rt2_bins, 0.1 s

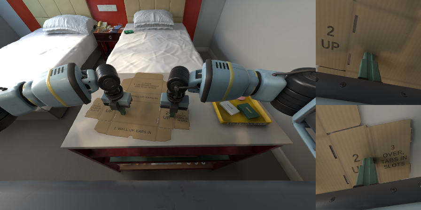R 489 -67 835, 0 1 -100, -13 -99 -1, 0. L 502 172 835, 0 1 -100, -11 -99 -1, 0. Base. Head 0 52. Camera 199 0 1273, 62 0 -78, 0 -100 0

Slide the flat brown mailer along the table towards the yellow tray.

0 130 121 128 128 128 133 254 125 121 128 128 128 134 254 128 128 128 128 128
